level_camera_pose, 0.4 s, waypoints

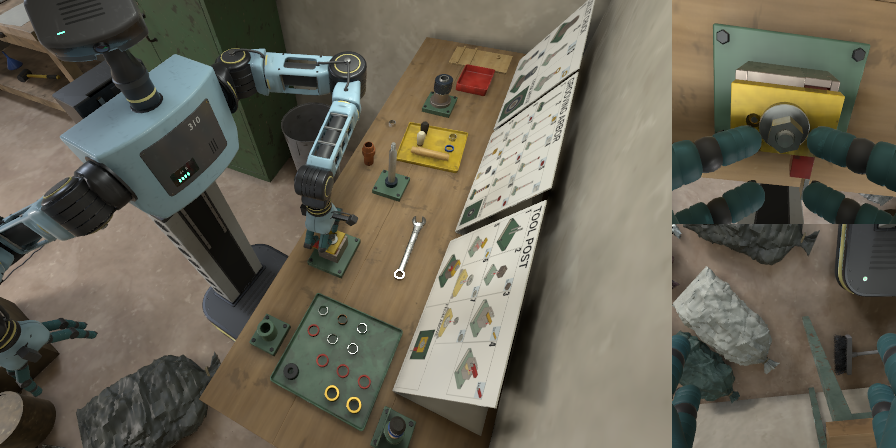R -637 724 194, 0 100 0, 54 0 84, 112, tips 19 -66 131, 19 66 131, -19 66 131, -19 -66 131. L -97 806 505, 0 100 0, -34 0 -94, 23, tips 19 19 109, 19 -20 109, -19 -19 109, -19 19 109. Base. Camera 1741, -7 83 56, 100 9 0
R341681298500600500554500584112t500500500i500500500m500500500r500500500 L476701376500600500466500406023t500500500i500500500m500500500r500500500 B500500500

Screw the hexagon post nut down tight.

L477701371500600500569500428023m500501500
